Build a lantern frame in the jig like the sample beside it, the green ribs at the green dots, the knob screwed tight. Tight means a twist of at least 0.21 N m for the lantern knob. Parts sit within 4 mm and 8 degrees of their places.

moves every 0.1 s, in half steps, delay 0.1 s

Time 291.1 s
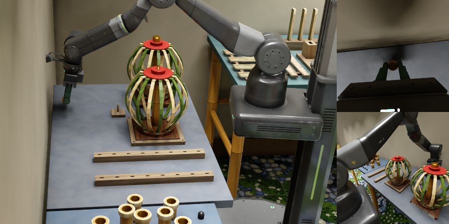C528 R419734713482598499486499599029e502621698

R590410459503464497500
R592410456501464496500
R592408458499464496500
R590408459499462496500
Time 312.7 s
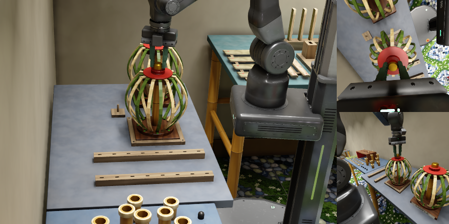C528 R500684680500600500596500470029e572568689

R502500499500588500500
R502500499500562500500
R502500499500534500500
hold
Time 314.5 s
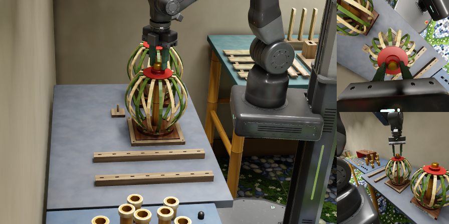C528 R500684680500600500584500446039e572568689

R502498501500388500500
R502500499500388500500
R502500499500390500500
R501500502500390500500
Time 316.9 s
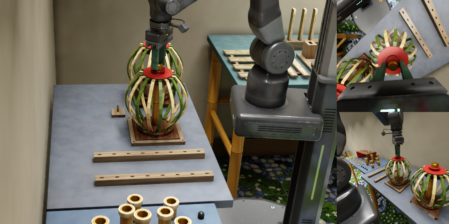C528 R500684680500600500466500406039e573568689

R500500500500450500461
hold
hold
hold
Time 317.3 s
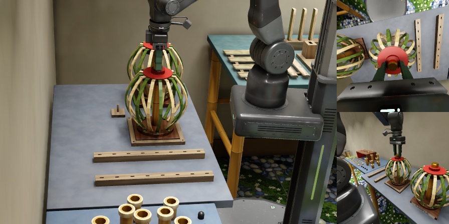C528 R500684680500600500504500400039e572568689

R502498499500500500500
hold
R502498499500512500500
R502498499500534500500
R502498499500562500500
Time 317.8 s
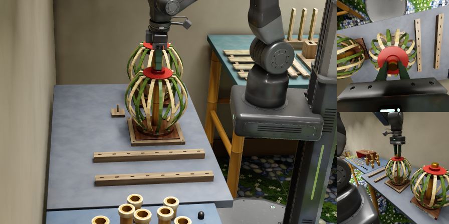C528 R500684680500600500501500400029e572568689

R502498499500590500500
R502498501501606502500
R502498501501610502500
R502498499500610500500
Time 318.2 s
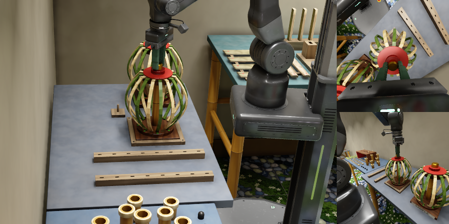C528 R500684680500600500444500417029e573568689

R502498499500610500500
R502498499500610500500
R502498499500610500500
R502498501500610500500
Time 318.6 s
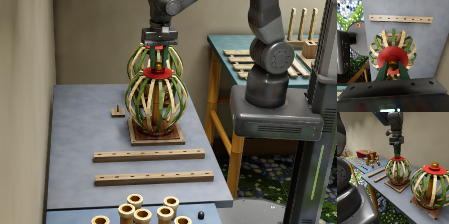C528 R500684680500600500401500484029e572568689

R502498501500612500500
R502498499500612500500
R502498499501610502500
R502498499501610502500
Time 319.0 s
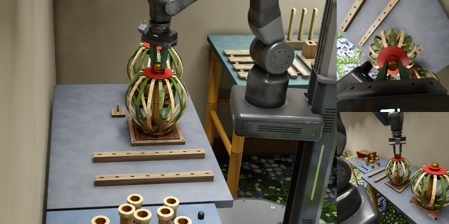C528 R500684680500600500421500562029e572568689

R502500501500610500500
R502500501500612500500
R502498499500612500500
R502500499500610500500
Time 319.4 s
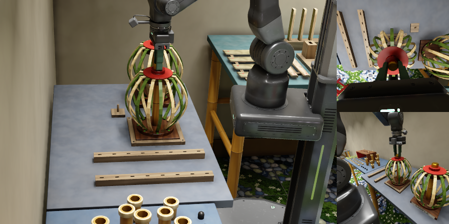C528 R500684680500600500492500600029e572568689

R502500499500610500500
R502500499500610500500
R502500499500612500500
R502500499500612500500
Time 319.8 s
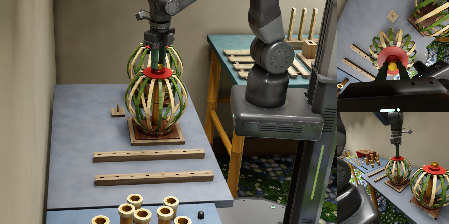C528 R500684680500600500567500574029e572568689

R502500499500610500500
R502500499500610500500
R502500499500610500500
R502500499500610500500
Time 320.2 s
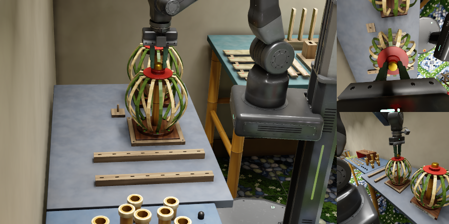C528 R500684680500600500600500501029e572568689

R502500499500612500500
R502500499500600500500
R502500499500576500500
R502498499500548500500
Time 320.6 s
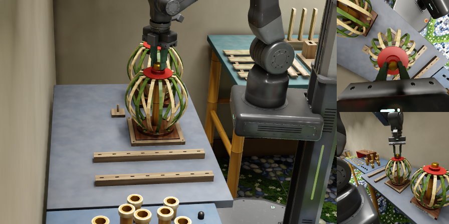C528 R500684680500600500571500429029e572568689

R502498499500522500500
hold
hold
R502498499500500500510
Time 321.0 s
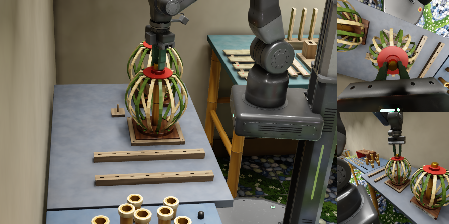C528 R500684680500600500554500416029e572568689

hold
hold
hold
R501500502
R501500502
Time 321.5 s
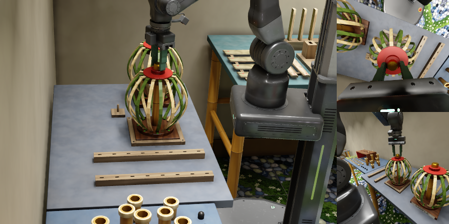C528 R500684680500600500554500416039e573568689

R501500502500496500500
R502498499500476500500
R502498499500452500500
R502500501500424500500
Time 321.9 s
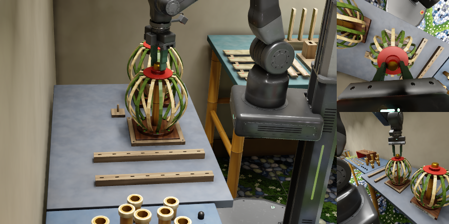C528 R500684680500600500563500423039e572568689

R501500502500402500500
R501500502500392500500
R500498500500390500500
R502498499500390500500
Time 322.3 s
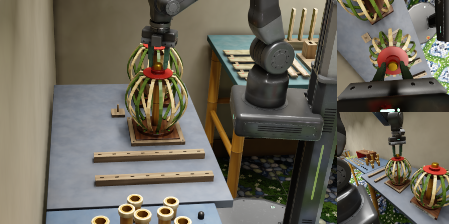C528 R500684680500600500599500484039e572568689

R502500499500390500500
R502500501500390500500
R501500502500388500500
R501498502500388500500
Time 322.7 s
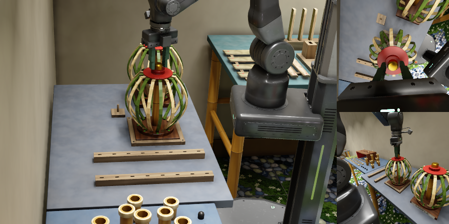C528 R500684680500600500579500561039e572568689

R500498500500390500500
R502500499500390500500
R502500501500390500500
R502500501500390500500
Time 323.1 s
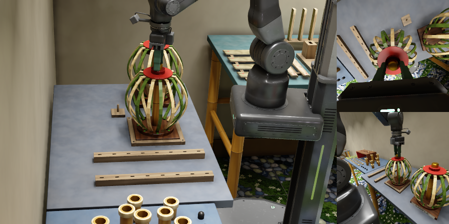C528 R500684680500600500509500600039e572568689

R501498502500390500500
R500498500500388500500
R500500500500388500500
R502500499500390500500
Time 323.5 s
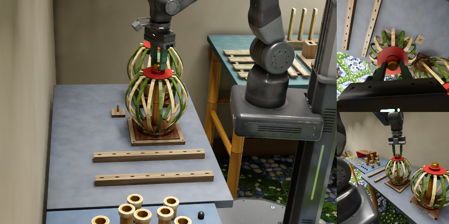C528 R500684680500600499433501574039e572568689

R502500501500390500500
R502498501501390502500
R501498502501390502500
R500498500500390500500
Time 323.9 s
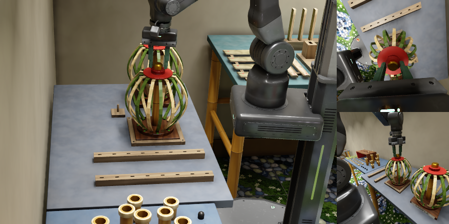C528 R500684680500600500400500501039e572568689

R500500500500390500500
R502500499500388500500
R502500501500388500500
R502498501500390500500
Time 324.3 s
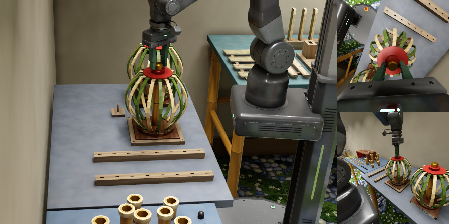C528 R500684680500600500431500427039e572568689

R501498502500394500500
R500500500500412500500
R500500500500436500461
R502500499500466500500
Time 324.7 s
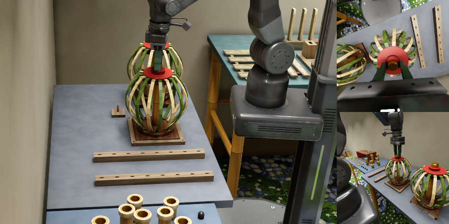C528 R500684680500600500495500400039e572568689

R502498501
hold
hold
hold
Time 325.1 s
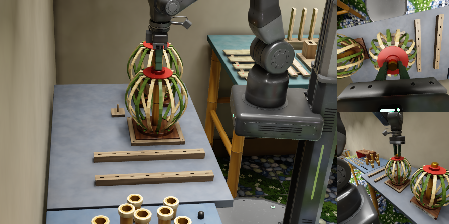C528 R500684680500600500504500400029e572568689

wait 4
R502500499
hold
hold
R502500499500522500500
R502500499501548502500
R502500499501576502500
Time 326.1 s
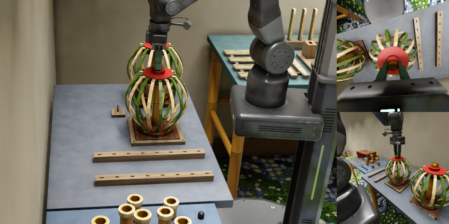C528 R500684680500600500493500400029e572568689

R502500499500598500500
R502500499500610500500
R502500499500610500500
R502500499500610500500
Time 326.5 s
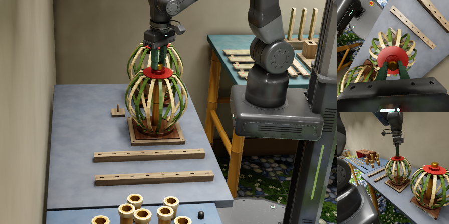C528 R500684680500600500429500430029e572568689

R502500499500610500500
R502500499500610500500
R502500499500610500500
R502500499500612500500
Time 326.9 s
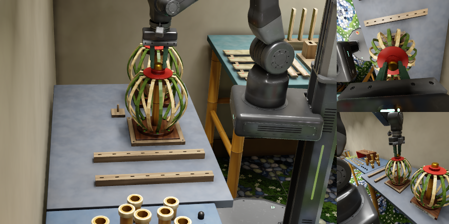C528 R500684680500600500400500504029e572568689

R502500499501612502500
R504500499501610502500
R504500499500610500500
R502500499498610501500
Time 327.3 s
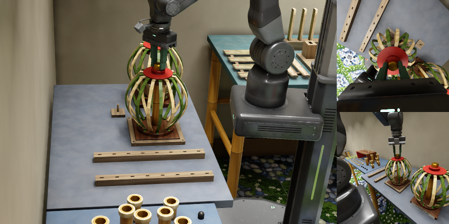C528 R500684680500600500435500576029e572568689

R502500499500610500500
R504500499500610500500
R504500499500610500500
R504500499500610500500
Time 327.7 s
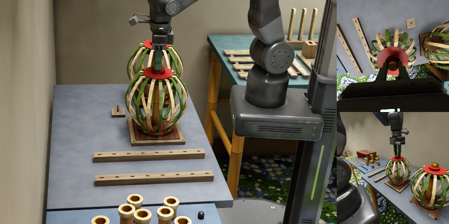C528 R500684680500600500511500599029e572568689

R502500499500608500500
R502500499500588500500
R502500501500566500500
R502500499500550500500
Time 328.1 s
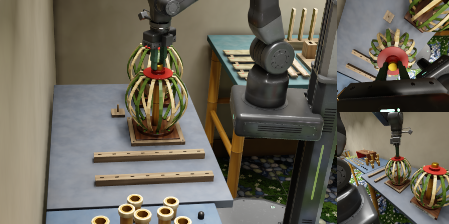C528 R500684680500600500573500569029e572568689

R502500499500542500500
R502500499500538500500
R502500499500536500500
R502500499500526500500
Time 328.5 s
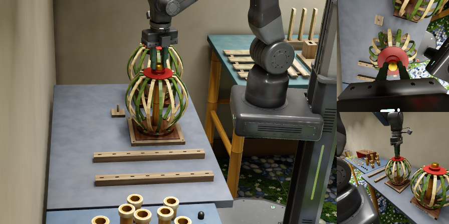C528 R500684680500600500590500543029e572568689

R502500499500518500500
R502500499500514500500
R502500499500514500500
R502500499500514500500
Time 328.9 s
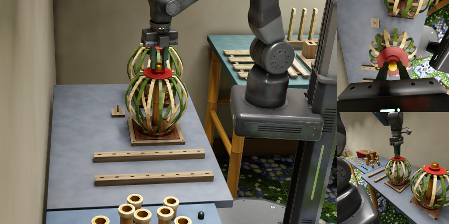C528 R500684680500600500595500532029e572568689

R502500499500496500500
R502500499500490500500
hold
hold
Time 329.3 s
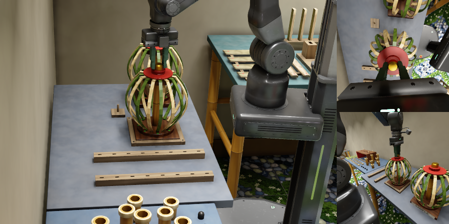C528 R500684680500600500595500531029e572568689

hold
R501500502500510500500
R501500502500524500500
R500500500500542500500
R502500499500554500500
R502500499501560502500
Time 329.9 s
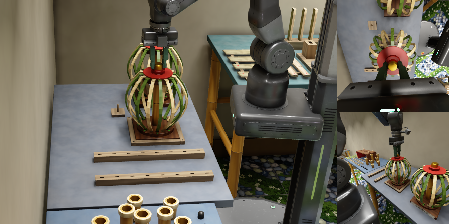C528 R500684680500600500599500516029e572569689

R501498502501560502500
R501498502500560500500
R502498501500558500500
R502498501500548500500
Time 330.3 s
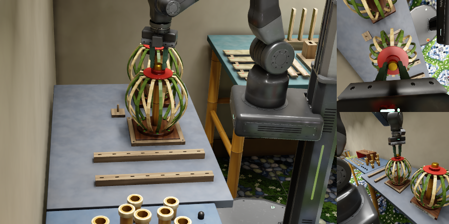C528 R500684680500600500597500474029e572569689

R502498501500536500500
R502498501500520500500
hold
hold
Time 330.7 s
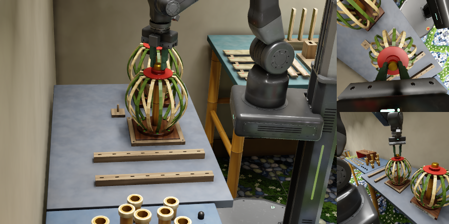C528 R500684680500600500587500451029e572568689

hold
hold
R502500501500502500514
hold
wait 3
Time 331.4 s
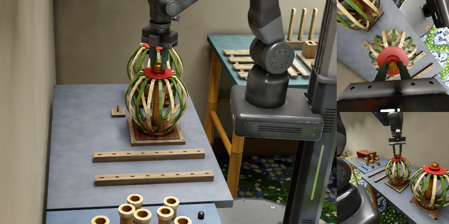C528 R500684680500600500586500450042e572568689

R500498500
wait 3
R502500501500500500460
R502500501500500500460
R500498500500500500460
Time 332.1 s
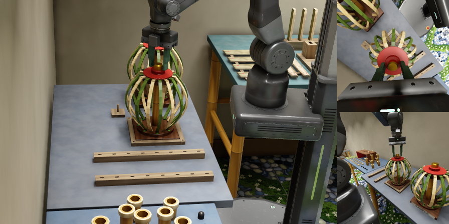C528 R500684680500600501586500449042e572569689

R500498500500500500460
hold
hold
R502498499498506501500
R502498499498518501500
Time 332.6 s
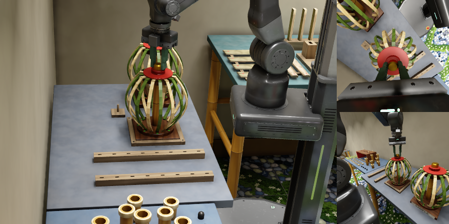C528 R500684680501600501586500449029e572569689

R502498499501528502500
R502498499500530500500
R502498501500526500500
R502498501500518500500
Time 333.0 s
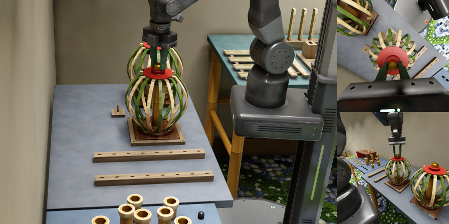C528 R500684680500600500576500435029e572568689

R502498501500512500500
R502498499500512500500
R502498499500512500500
R502498499500510500500
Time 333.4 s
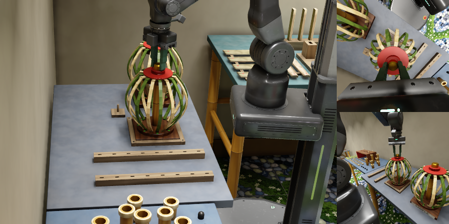C528 R500684680500600500570500428029e572568689

R502498501500514500500
R502498499500500500500
hold
hold
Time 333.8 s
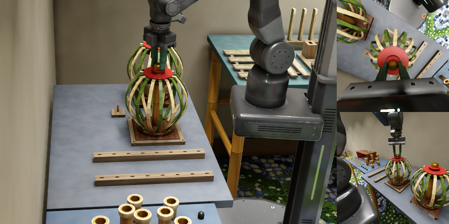C528 R500684680500600500567500426029e572568689

hold
hold
R501498502500498500514
hold
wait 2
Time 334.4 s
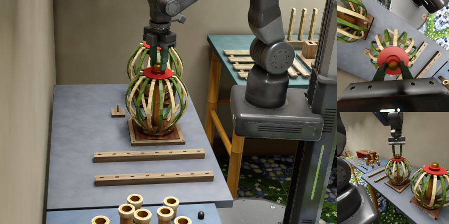C528 R500684680500600500568500427043e572569689

hold
R504492501
R504478501500500500523
R519460503
R541446505
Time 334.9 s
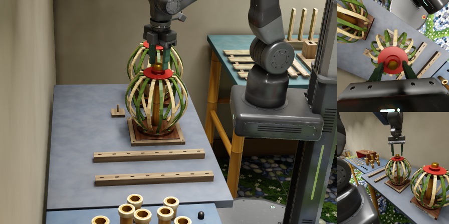C528 R500682680500600500568500427063e574568689

R560442508
R569444510
R561456510
R544470509
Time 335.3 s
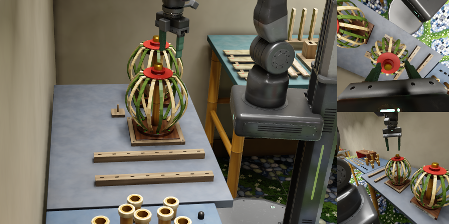C528 R511670681500600500568500427065e590565695

R522484504
hold
R500498500
hold
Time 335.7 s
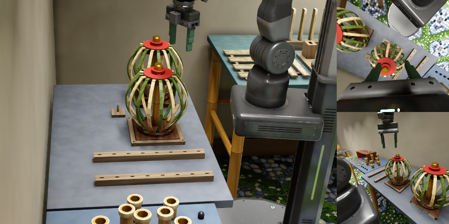C528 R517666682500600500568500427065e598565698

hold
hold
hold
hold
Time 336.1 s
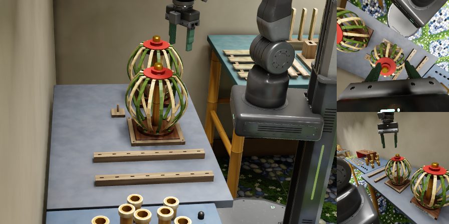C528 R517666682500600500568500427065e598565698

hold
hold
hold
hold
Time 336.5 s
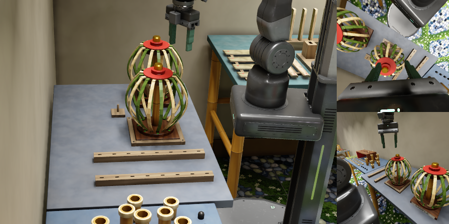C528 R517666682500600500568500427065e598565698

done
